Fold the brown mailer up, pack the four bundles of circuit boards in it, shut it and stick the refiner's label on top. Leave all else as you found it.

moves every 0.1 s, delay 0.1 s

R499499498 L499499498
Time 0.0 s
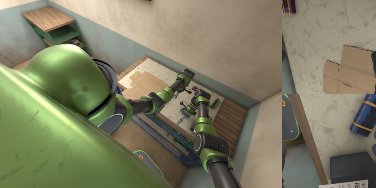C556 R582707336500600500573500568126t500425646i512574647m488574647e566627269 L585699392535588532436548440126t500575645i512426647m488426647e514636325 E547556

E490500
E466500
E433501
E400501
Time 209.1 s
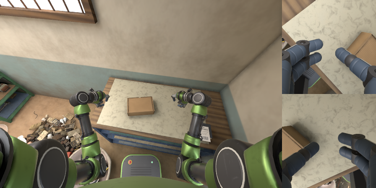C556 R565678350501597526576516438029t500476645i512522646m488523646e556660248 L430679351501597525577483562019t500518645i512482646m488482647e443660249 E500556

B475445501
B475444501
B476448500
B479455500
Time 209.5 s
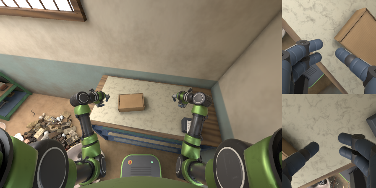C556 R563678351500596526576517438029t500476645i512522646m488523646e551660250 L429678352500597526577484562019t500518645i512482646m488482647e438660251 E500556

B484466500
B490479501
B496492500
hold
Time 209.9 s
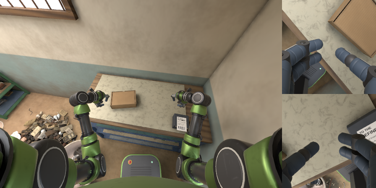C556 R562678352500596526576517438029t500476645i512522646m488523646e550660251 L427678352500597526577484562019t500518645i512482646m488482647e437660252 E500556

hold
hold
hold
hold
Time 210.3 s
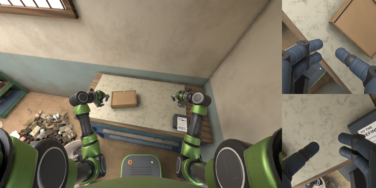C556 R564678351501597526576516438029t500476645i512522646m488523646e554660249 L429679352500597525577484562019t500518645i512482646m488482647e441660250 E500556

hold
hold
hold
hold
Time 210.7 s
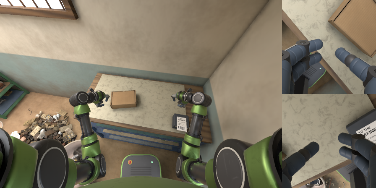C556 R563678351500597526576517438029t500476645i512522646m488523646e552660250 L428678352500597526577484562019t500518645i512482646m488482647e439660251 E500556

R499500499 L499501499
R500505499e500505500 L500505499e500505500
R501513498e500514500 L501512498e500514500
R501523498e500522500 L501522498e500522500
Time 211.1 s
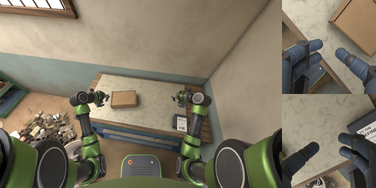C556 R564678351500597526576517438029t500476645i512522646m488523646e553660249 L429679352500597526577484562019t500518645i512482646m488482647e440660250 E500556

R500530499e500527499 L500530499e500527499
R500532499e500528499 L500533499e500528499
R499530499e500528499 L499531499e500528499
R500528499e500528500 L500528499e500528500
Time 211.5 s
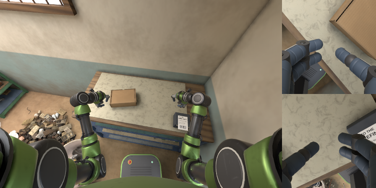C556 R563680351500597526576517438029t500476645i512522646m488523646e552660249 L429680352500597526577484562019t500518645i512482646m488482647e439660250 E500556

R500526499e500528501 L500525499e500528501
R500522499e501528503 L500521499e499528503
R500514499e501521503 L500514499e499521503
L500506499
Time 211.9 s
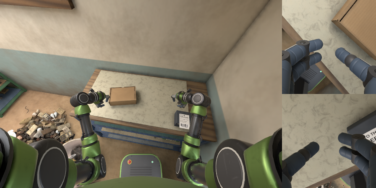C556 R563680351500597526576517438029t500476645i512522646m488523646e552660249 L429679352500597526577484562019t500518645i512482646m488482647e440660250 E500556

hold
hold
hold
R491511488498497495500
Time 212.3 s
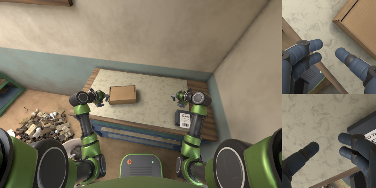C556 R563678351500597526576517438029t500476645i512522646m488523646e553660250 L429678352500597526577484562019t500518645i512482646m488482647e439660251 E500556

R482524476495493488500
R473537459492488480500
R471542447490483474500
R475541438490480470500
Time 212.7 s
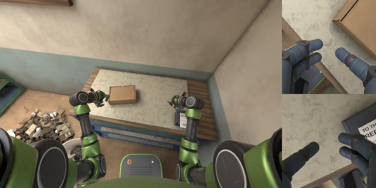C556 R558686343512597521583502444029t500476645i512522646m488523646e551660243 L429678352500597525577484562019t500518645i512482646m488482647e439660251 E500556

R482537433491477467500
R492529434493475466500
R501520437494474465500
R509510444496473465500
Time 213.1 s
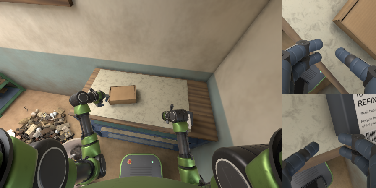C556 R553698322542589519588465468029t500476645i512522646m488523646e553658224 L429678352500597526577484562019t500518645i512482646m488482647e440660251 E500556

R514502449497472465500
R519493457499472466500
R521487463501471467500
R522480471503471468500
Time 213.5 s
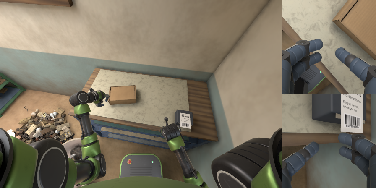C556 R558698307566568534573432495029t500476645i512522646m488523646e566652209 L429678352500597526577484562019t500518645i512482646m488482647e440660251 E500556

R522475477504470468500
R521469483505470468500
R519467488506470468500
R515470494508470469500
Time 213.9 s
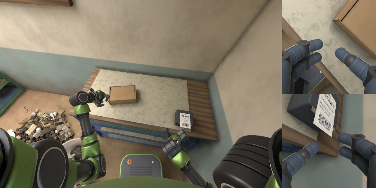C556 R565689300569540560542410512029t500476645i512522646m488523646e584643202 L429678352500597526577484562019t500518645i512482646m488482647e439660252 E500556

R511480498509471471500
R506509501507479480500
R503539501504488488500
R501557500
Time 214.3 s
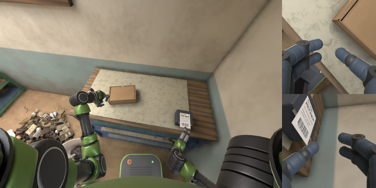C556 R568685300557515581511401512029t500476645i512522646m488523646e603634206 L429678352500597526577484562019t500518645i512482646m488482647e439660252 E500556

R500558501
R501542504
R500522502499500501500
hold
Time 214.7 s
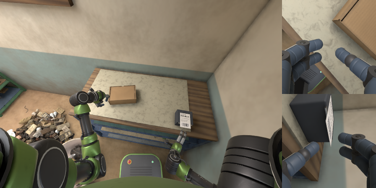C556 R568701299555513582507401511029t500476645i512522646m488523646e601638209 L429678352500597525577484562019t500518645i512482646m488482647e439660251 E500556

hold
hold
hold
R500500500
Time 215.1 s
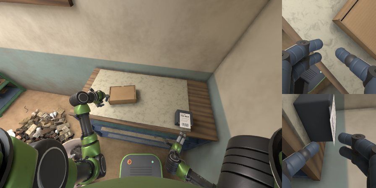C556 R568702300555514582508401511029t500476645i512522646m488523646e601638211 L429678352500597526577484562019t500518645i512482646m488482647e439660252 E500556

R500500501
R500501502
hold
hold
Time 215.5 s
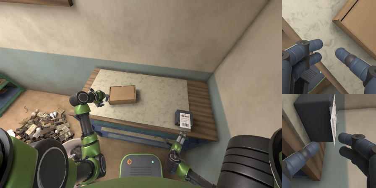C556 R568702300555514582508401512029t500476645i512522646m488523646e600638209 L429678352500597525577484562019t500518645i512482646m488482647e439660251 E500556

hold
hold
hold
R502499509
R505498519
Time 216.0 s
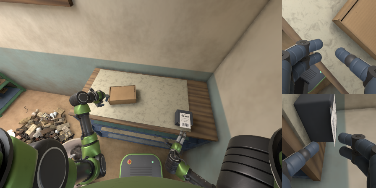C556 R568703300555514582508401512029t500476645i512522646m488523646e599638209 L429678352500597526577484562019t500518645i512482646m488482647e439660251 E500556

R507497527
R507497529
R506498525
R505499521
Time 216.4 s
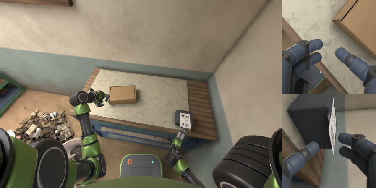C556 R570702307555514582508401512029t500476645i512522646m488523646e582641197 L429678352500597526577484562019t500518645i512482646m488482647e439660252 E500556

R504500513
hold
R501500501
hold
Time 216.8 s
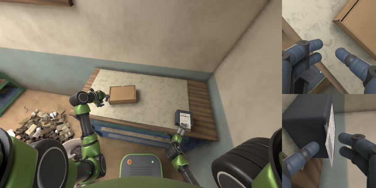C556 R571702313555514582508401511029t500476645i512522646m488523646e572643195 L429678352500597526577484562019t500518645i512482646m488482647e439660251 E500556

hold
hold
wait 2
R500499498
hold
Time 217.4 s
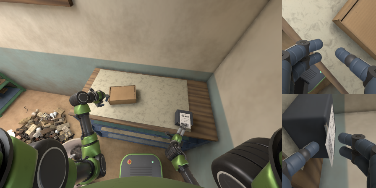C556 R571702313555514582508401512029t500476645i512522646m488523646e572643195 L429678352500597526577484562019t500518645i512482646m488482647e439660251 E500556

hold
hold
hold
Rt500505500i500496500m500496500
hold
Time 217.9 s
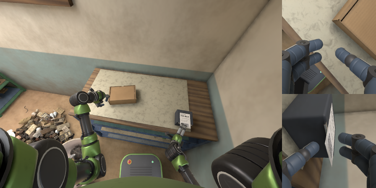C556 R571702313555514582508401512029t500477645i512522646m488523646e572643195 L429678352500597526577484562019t500518645i512482646m488482647e439660251 E500556

Rt500505500i500495500m500496500
Rt500505500i500495500m500496500
Rt500505500i500496500m500496500
Rt500505500i500495500m500496500
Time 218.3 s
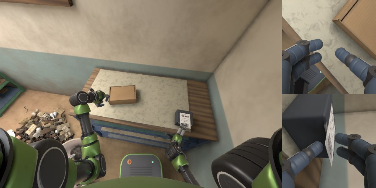C556 R571702313555514582508401512017t500483645i512516646m488518646e572643195 L429678352500597526577484562019t500518645i512482646m488482647e439660251 E500556

Rt500505500i500495500m500496500
Rt500505500i500495500m500496500
Rt500505500i500495500m500496500
Rt500505500i500495500m500496500
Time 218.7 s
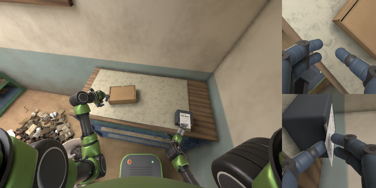C556 R571702313555514582508401512006t500489645i512511647m488513646e572643195 L429678352500597526577484562019t500518645i512482646m488482647e439660251 E500556

Rt500505500i500495500m500496500
Ri500495500m500496500
Rt500501500i500500499m500496500
Ri500500499m500495500
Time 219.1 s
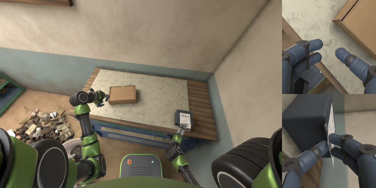C556 R571702313555514582508401512000t500493646i512507647m488509647e573643195 L429678352500597526577484562019t500518645i512482646m488482647e439660251 E500556

Rt500505498i500495498m500498499
Rt500510495i500491497m500496497
Rt500514493i500487495m500493496
Rt500514493m500491496
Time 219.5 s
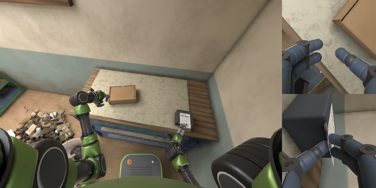C556 R571702313555514582508401512000t500494645i512507647m488508646e572643195 L429678352500597526577484562019t500518645i512482646m488482647e439660251 E500556

R500498498
R499492497498500501500
R499484493496500502500t500512494
R497474487495500503500i500490496
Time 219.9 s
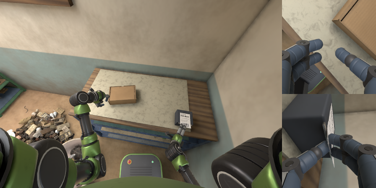C556 R571701312555515582508401513000t500495645i512506647m488508646e572643195 L429678352500597526577484562019t500518645i512482646m488482647e439660251 E500556

R496466481496500503500m500490496
R495459475
R491456478499498501500
R481457494500493500500
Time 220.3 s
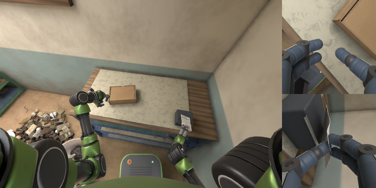C556 R570690306554521581511402517000t500495645i512506647m488508646e579638192 L429678352500597526577484562019t500518645i512482646m488482647e440660252 E500556

R467463515501487500500
R452475532501482500500
R440486540502477499500
R432493542502475499500
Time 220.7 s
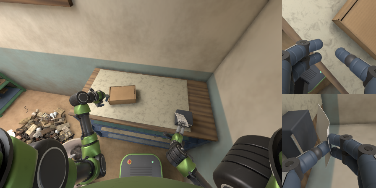C556 R558679311542520589509402518000t500495645i512506647m488508646e589636197 L429678352500597526577484562019t500518645i512482646m488482647e439660251 E500556

R429498541501473499500
R429503540498471500500
R430507540497469500500
R431506542497467500500
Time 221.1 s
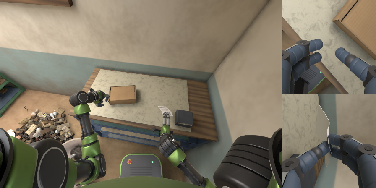C556 R535679325513520597502402520000t500495645i512506647m488508646e584645207 L429678352500597526577484562019t500518645i512482646m488482647e439660251 E500556

R432502544499466501500 L499503504500502499500
R433496546501465501500 L498511515498506496500
R434494548503464501500 L495520530497511491500
R435499550501464500500 L493526545496516486500
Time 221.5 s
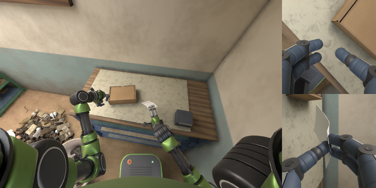C556 R512680340477521595495402521000t500495645i512506647m488508646e571653216 L428680355503597525579483559019t500518645i512482646m488482647e439660253 E500556

R436504551500464500500 L489526555498520481500
R436504551499463500500 L485518559500521477500
R436500552500461501500 L482507556503519475500
R438496553501459501500 L482496548505516475500
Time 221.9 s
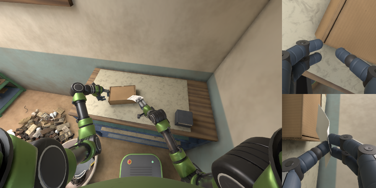C556 R490681356441521578487402517000t500495645i512506647m488508646e557660233 L426688372528594518584467542019t500518645i512482646m488482647e430656273 E500556

R441495554502459502500 L483488538506512477500
R446497554501462501500 L485484529507508481500
R453498552501465501500 L488484521506505485500
R461494546501469501500 L493489511504502491500
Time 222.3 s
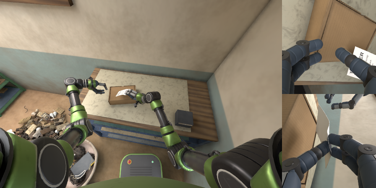C556 R470680373413519545483402509000t500495645i512506647m488508646e545659263 L421685385553583519578444528019t500518645i512482646m488482647e418646291 E500556

R471490535501474501500 L497493504
R483491520500484501500
hold
hold
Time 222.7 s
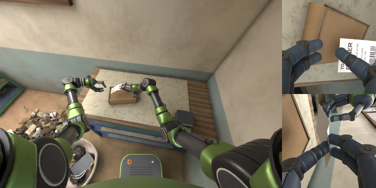C556 R460678383404517520483401503000t500495645i512506647m488508646e538648289 L420683387558579520574438526019t500518645i512482646m488482647e415642294 E500556

hold
L501499499
hold
hold
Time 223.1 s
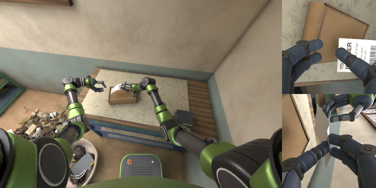C556 R460678384403517519483402503000t500495645i512506647m488508646e537647291 L419682387558579520575438526019t500518645i512482646m488482647e415642295 E500556

hold
R502499499 L502499500
hold
hold
L502499499
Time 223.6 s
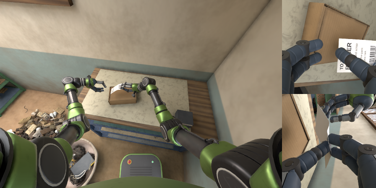C556 R460678384403517519483402504000t500495645i512506647m488508646e537647291 L420683387558579520575439526019t500518645i512482646m488482647e415642295 E500556

Rt500511495m500489495
hold
R502499499t500509496i500491496m500491496
R508504499500500499500t500504498i500496498m500496498
R516510500500500497500t500499500i500501500m500501500
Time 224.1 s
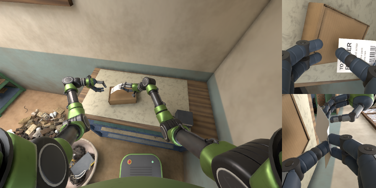C556 R460678384403517519483402504000t500495645i512506647m488508646e537647291 L420683387558579520575439526019t500518645i512482646m488482647e415642295 E500556

R520516500499500494500t500498500i500502500m500502500
R518519500499500492500t500497500i500503500m500503500
R515518500498500491500t500496500i500504500m500504500
R511516500498500491500t500490500i500508500m500507500
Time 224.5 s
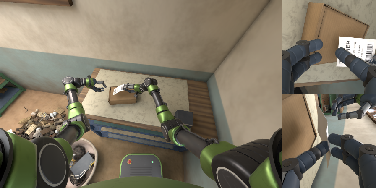C556 R465682384404523519478403504000t500493645i512508647m488510646e538648291 L420683387558579520575439526019t500518645i512482646m488482647e415642295 E500556

R508511500t500489500m500505500
Rt500490500
R503502499500500498500t500494500
hold
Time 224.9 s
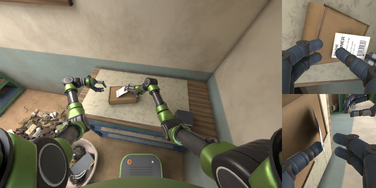C556 R468687384406530518470405506017t500481645i512515647m488516646e539647292 L420683387558579520575439526019t500518645i512482646m488482647e415642295 E500556

hold
Rt500501500
hold
Rt500502500
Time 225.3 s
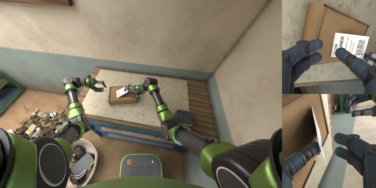C556 R468687385407531518469405506020t500479645i512516647m488516646e538647292 L420683387558579520575439526019t500518645i512482646m488482647e415642295 E500556

Rt500503500
hold
R501498498t500502500
Rt500502500
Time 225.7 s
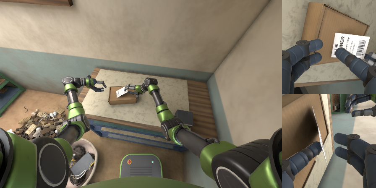C556 R468687385407531518469405506017t500482645i512516647m488516646e538647292 L420683387558579520575439526019t500518645i512482646m488482647e415642295 E500556

hold
hold
hold
R499503504500505500500 L528501501
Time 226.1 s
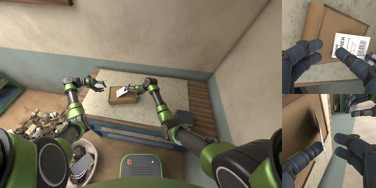C556 R468687384407531518469405506015t500483645i512516647m488516646e538647292 L420683387558579520575439526019t500518645i512482646m488482647e415642295 E500556

R497507509500509498500 L553503503
R498514508499509494500t500500501 L570509504
R501518505497505490500 L568514504
R503519502496502486500 L559523503
